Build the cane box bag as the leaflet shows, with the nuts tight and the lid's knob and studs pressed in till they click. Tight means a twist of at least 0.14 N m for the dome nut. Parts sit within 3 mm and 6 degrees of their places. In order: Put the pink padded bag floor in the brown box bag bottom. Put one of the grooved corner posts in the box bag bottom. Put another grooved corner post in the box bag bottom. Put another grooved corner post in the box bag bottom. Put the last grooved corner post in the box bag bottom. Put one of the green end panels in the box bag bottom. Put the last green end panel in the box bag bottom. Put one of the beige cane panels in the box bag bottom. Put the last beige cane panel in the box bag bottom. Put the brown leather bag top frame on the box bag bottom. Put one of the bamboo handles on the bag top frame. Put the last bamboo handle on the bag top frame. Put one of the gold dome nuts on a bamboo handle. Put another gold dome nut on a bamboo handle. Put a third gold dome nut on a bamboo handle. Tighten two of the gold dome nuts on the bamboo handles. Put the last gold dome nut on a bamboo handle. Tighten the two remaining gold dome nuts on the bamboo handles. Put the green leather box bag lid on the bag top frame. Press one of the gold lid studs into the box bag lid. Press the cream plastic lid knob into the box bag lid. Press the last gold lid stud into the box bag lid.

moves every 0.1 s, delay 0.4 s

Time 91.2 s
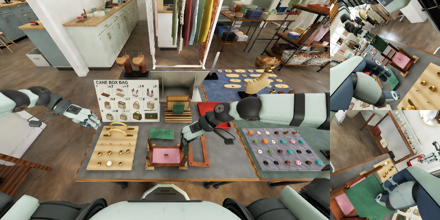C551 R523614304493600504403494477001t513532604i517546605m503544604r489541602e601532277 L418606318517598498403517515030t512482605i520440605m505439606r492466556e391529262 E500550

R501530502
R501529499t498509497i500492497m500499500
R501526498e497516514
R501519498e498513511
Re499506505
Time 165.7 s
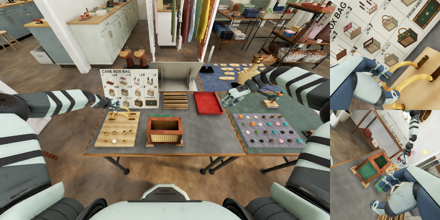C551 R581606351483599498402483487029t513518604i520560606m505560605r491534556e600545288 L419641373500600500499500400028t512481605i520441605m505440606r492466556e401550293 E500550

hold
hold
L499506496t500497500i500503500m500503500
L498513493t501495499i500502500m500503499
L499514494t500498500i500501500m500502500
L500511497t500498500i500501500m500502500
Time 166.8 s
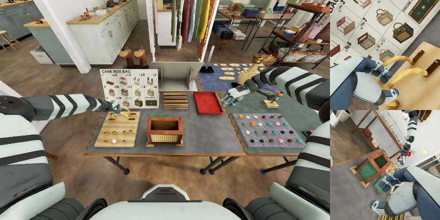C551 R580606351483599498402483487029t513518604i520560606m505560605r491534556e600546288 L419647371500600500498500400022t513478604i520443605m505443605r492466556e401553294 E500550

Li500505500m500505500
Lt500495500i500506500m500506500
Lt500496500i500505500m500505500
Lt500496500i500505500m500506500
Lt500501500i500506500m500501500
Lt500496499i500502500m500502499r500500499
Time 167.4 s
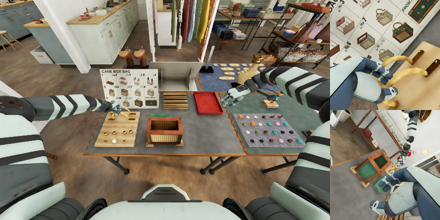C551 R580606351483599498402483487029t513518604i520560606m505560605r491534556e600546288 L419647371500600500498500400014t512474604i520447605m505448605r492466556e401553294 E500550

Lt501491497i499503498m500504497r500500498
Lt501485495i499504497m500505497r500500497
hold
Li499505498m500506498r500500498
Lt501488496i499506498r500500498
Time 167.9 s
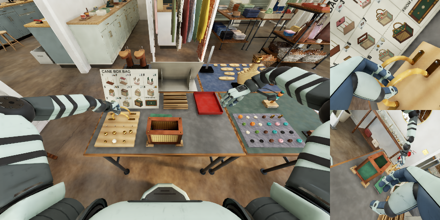C551 R580606351483598498402483487029t513518604i520560606m505560605r491534556e600546288 L419647371500600500498500400009t512473605i520453606m505452606r492466556e401553294 E500550

Lr500500498
Lm499506497r500500498
hold
L500496499r500500498
L500481499
L500464499
L500449499r500499498
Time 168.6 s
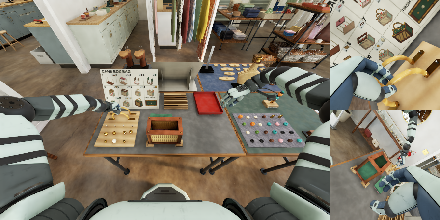C551 R580606351483599498402483487029t513518604i520560606m505560605r491534556e600546288 L419647371500600500498500400006t513471604i521452605m506452606r492466551e401553294 E500550

L503442498e500473485
L519448494
L535458489
L547467487t502488496i498506498r500499499
L553474486
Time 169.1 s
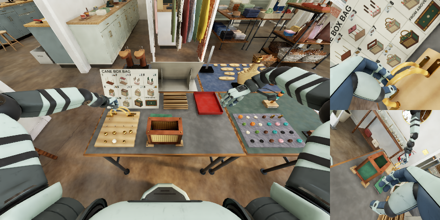C551 R580606351483599498402483487029t513518604i520560606m505560605r491534556e600546288 L419633371500600501498501400006t513471604i521452605m505452605r492466549e400545290 E500550

L556479485500501500500
L557483484
L557490483
L558496483e537492512
L559499483e540495513
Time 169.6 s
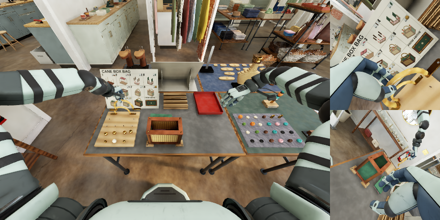C551 R580606351483598498402483487029t513518604i520560606m505560605r491534556e600546288 L438612366500600500498500400006t513471604i520452605m505452605r492464547e408531286 E500550

L558500483499501500500
L558500483
L557500483
L547503486
L534507490
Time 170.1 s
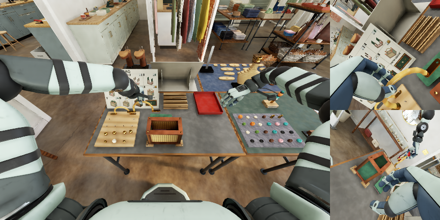C551 R580606351483598498402483487029t513518604i520560606m505560605r491534556e599546288 L470607357500600500498500400006t513471604i520452605m505452605r492464547e427524291 E500550

L517505494t500489497
L503501497
hold
hold
hold
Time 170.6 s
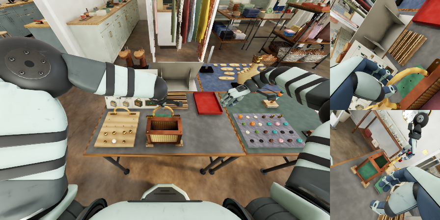C551 R580606351483598498402483488029t513518604i520560606m505560605r491534556e599546288 L498609350499600499497499400006t513471604i520452605m505452605r492464547e449523293 E500550

hold
L499501501501501500500
L499502501502502501500
L498503500
L498504499501500500500
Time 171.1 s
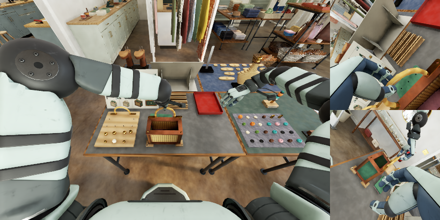C551 R580606351483598498402483487029t513518604i520560606m505560605r491534556e599546288 L499610349500600499497499400006t512471605i520452605m505452605r492464547e450524293 E500550

L499503499
hold
hold
hold
hold
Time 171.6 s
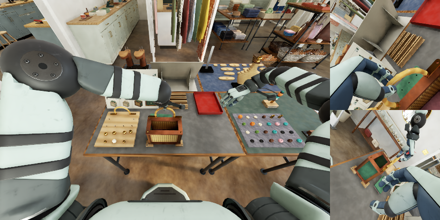C551 R580606351483598498402483487029t513518604i520560606m505560605r491534556e599546288 L499611350499600501495501400006t512471605i520452605m505452605r492464547e451524294 E500550

hold
L498498499
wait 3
L498500498
L497500498499500500500
hold
hold
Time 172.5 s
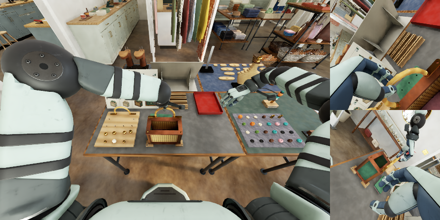C551 R580606351483598498402483487029t513518604i520560606m505560605r491534556e599546288 L499611350499600501495501400006t512471605i520452605m505452605r492464547e451524294 E500550

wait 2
L498500499
L498501499
L498502499
L499502499
L499502499
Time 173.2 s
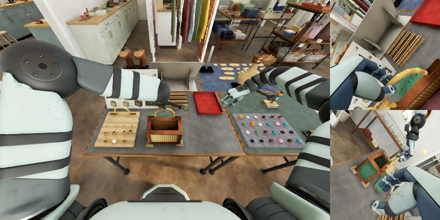C551 R580606351483598498402483487029t513518604i520560606m505560605r491534556e599546288 L498612350499600500495500400006t512471605i520452605m505452605r492464547e450524294 E500550

L499501499
L499502499
hold
hold
Lt501493498m500503499
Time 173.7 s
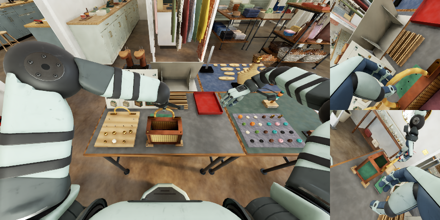C551 R580606351483598498402483487029t513518604i520560606m505560605r491534556e599546288 L498613350499600500495500400006t512471605i520452605m505452605r492464547e450525295 E500550

Lt501495498
L499499498
Lt500506502i501499502m501500502r500502509
Li501501501m501502502
L499499499500498500500i501503501
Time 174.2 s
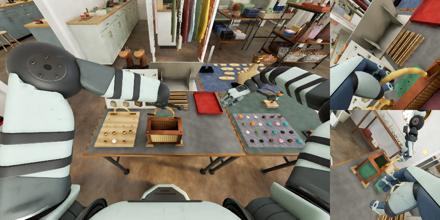C551 R580606351483598498402483487029t513518604i520560606m505560605r491534556e599546288 L498614350499600500495500400000t513464603i519456604m505457603r492464547e450525295 E500550

L499500498500495500500t500498499i500501499m500500499r500500502
L500500497499493499500t501492498i499502499m499501498r500500499
L499500498499493499500t501488496i498504497m499503497r500500497
L498500498499493499500
L498500497499492499500t502488496i499505497m500505498r500500498
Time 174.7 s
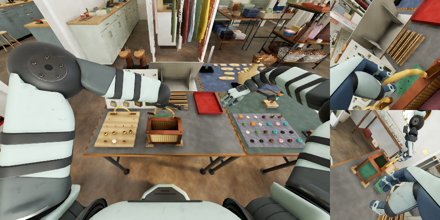C551 R580606351483598498402483487029t513518604i520560606m505560605r491534556e599546288 L498614350499600500498500400000t513469605i520456606m506458606r492466555e451525295 E500550

L499501497500493499500t502491498i499505498r500500498
L499503498500496499500t501495498i500503499m500503499r500500498
L499504499499498499500r500500498
L499502499r500500498
Lt500496499i499502500m500502500r500500498
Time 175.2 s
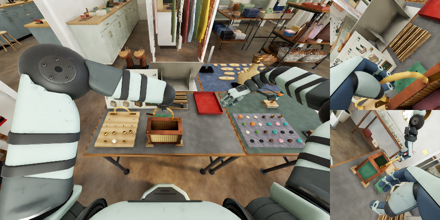C551 R580606351483598498402483488029t513518604i520560606m505560605r491534556e599546288 L498614349501600498512498401000t513464603i519457605m505458604r492466552e454526295 E500550

Lr500499498
Lt500497500i499501500m500501500
Li500502499r500499500
Lt500495499m499502499
L499497499i500503499
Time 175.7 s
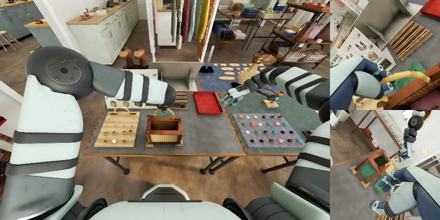C551 R580606351483598498402483487029t513518604i520560606m505560605r491534556e599546288 L498616349502600497515497401000t513465604i520457605m506458605r492466549e455527295 E500550

L499495499r500500501
L499494499t501495498m500503498
Lt501494498i499504499
Lr500499499
Lt500493497
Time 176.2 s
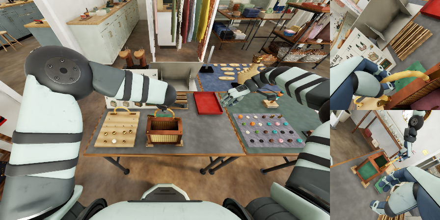C551 R580606351483598498402483487029t513518604i520560606m505560605r491534556e599546288 L498615349502600498515497401000t513465604i520457605m505458605r492465549e455527295 E500550

Lr500499498
Lm499503499
hold
L498499498501499499500t501493498i498504498
L498500499501497498500
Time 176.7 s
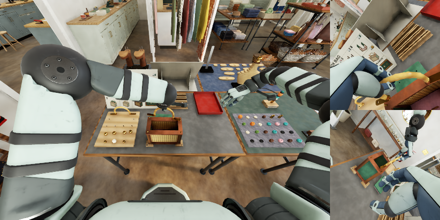C551 R580606351483598498402483487029t513518604i520560606m505560605r491534556e599546288 L498614349502600498515497401000t513465604i521457606m505459605r492464549e455526295 E500550

L498500500501495497500
L498500499501494496500
L498500499501495496500
L499500499501495497500e498505504
L499500500502495497500
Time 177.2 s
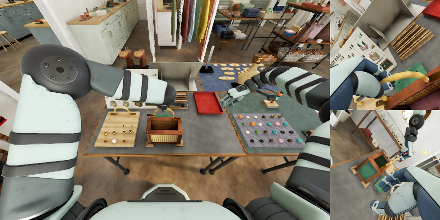C551 R580606351483598498402483487029t513518604i520560606m505560605r491534556e599546288 L498614349504600499518498402000t513464604i520457605m504459605r492464548e454526295 E500550

L499502500501496497500
hold
L499501499t500495499i500503499
L498500499501500500500t500496499m501502499r500500501
Lr500501501
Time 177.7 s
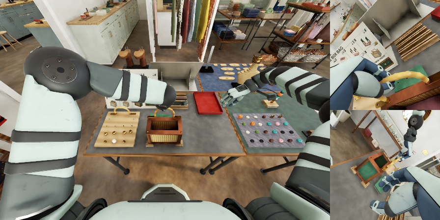C551 R580606351483598498402483487029t513518604i520560606m505560605r491534556e599546288 L498614350510599502527499404000t513464604i520457605m504459605r492464548e453527296 E500550

L499499498r500501502
hold
hold
hold
L500499498500501499500
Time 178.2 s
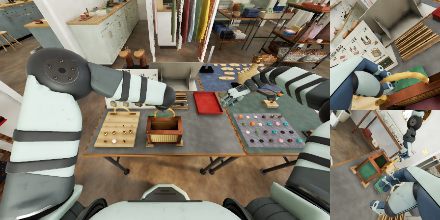C551 R580606351483598498402483487029t513518604i520560606m505560605r491534556e599546288 L498615350511599502528499404000t513465604i520457605m506459605r492464548e453528297 E500550

hold
hold
hold
hold
L500500499
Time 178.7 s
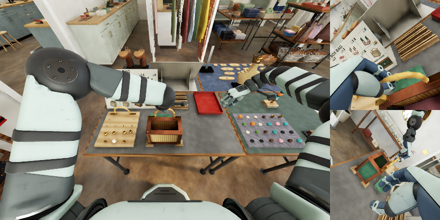C551 R580606351483598498402483487029t513518604i520560606m505560605r491534556e599546288 L498615349512599502527499404000t513465604i520457605m506459605r492465550e453528297 E500550

L500501499
L499501498
L499501498
L499502499
L499502499
